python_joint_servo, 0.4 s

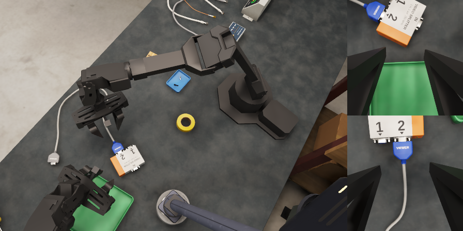R joints 55 34 64 19 88 70, 289 -24 933, -32 12 -94, 29 96 2, 48. L joints 66 -4 121 22 34 148, 190 82 945, 2 -55 -84, -99 -11 5, 38. Camera 12 109 1763, 19 -34 -92, -74 -67 9
right.servo_j([0.961, 0.590, 1.113, 0.340, 1.530, 1.221])
right.gripper.move(0.048)
left.servo_j([1.143, -0.075, 2.118, 0.384, 0.587, 2.575])
left.gripper.move(0.038)

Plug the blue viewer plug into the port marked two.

right.servo_j([0.952, 0.590, 1.087, 0.340, 1.557, 1.222])
left.servo_j([1.132, -0.106, 2.133, 0.386, 0.609, 2.567])
left.gripper.move(0.040)
